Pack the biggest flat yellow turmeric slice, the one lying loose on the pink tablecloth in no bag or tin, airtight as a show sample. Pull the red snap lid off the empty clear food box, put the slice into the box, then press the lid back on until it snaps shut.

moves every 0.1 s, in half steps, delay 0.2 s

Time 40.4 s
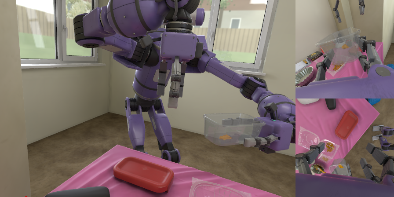C513 R512531366500600499513501599120e442486415 L568551369406500466466508594074e631531471

R476602497501528502500
R489604499500528500500
R496598501500522500500e494530502
R500586500500514500500
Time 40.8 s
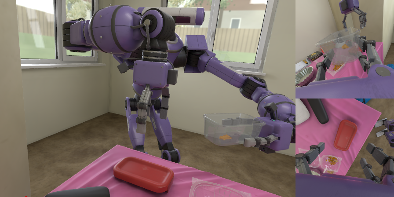C513 R503551365500600500533500594120e436494417 L568552369406500466466508594074e631531471

R500568500500508500500
R500552500
R501528502
R500508500
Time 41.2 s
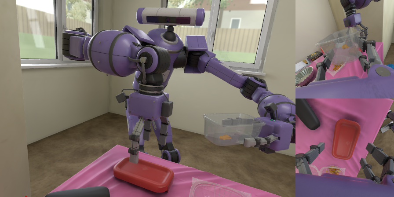C513 R503568365499600500543500590120e437500417 L568551369406500466466508594074e632531472

hold
hold
R500518500499500498494
R500536500499500496500
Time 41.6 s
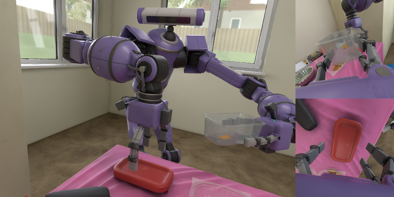C513 R503571365500600500543500590120e437500417 L568551369406500466466508594074e632531471

R500546500
R499542498
R500534500
R500526500
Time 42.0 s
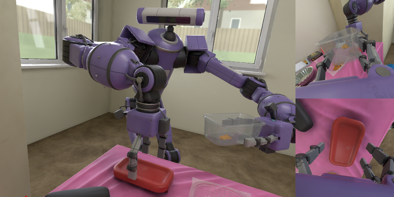C513 R503579365501600500543500590117e437504417 L568551369406500466466508594074e632531472

R500514500
hold
hold
R500500500500500500470
